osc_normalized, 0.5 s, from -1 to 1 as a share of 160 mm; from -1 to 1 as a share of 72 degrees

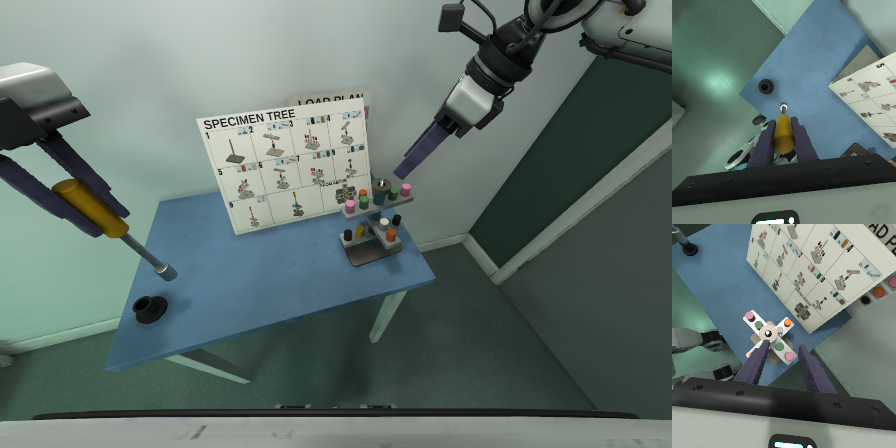R 520 -140 1051, 20 35 -91, 87 -50 0, 54. L 356 325 1074, -1 0 -100, 92 -40 -1, 27. Base. Head 0 50. Camera 147 0 1307, 64 0 -76, 0 -100 0

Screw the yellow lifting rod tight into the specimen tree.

[0.115, -0.278, -0.134, 0.231, -0.058, 0.394, 0.16, 0.232, -0.678, 0.354, 0.002, -0.002, 0.049, 0.76, 0.000, 0.000, 0.000, 0.000, 0.000]
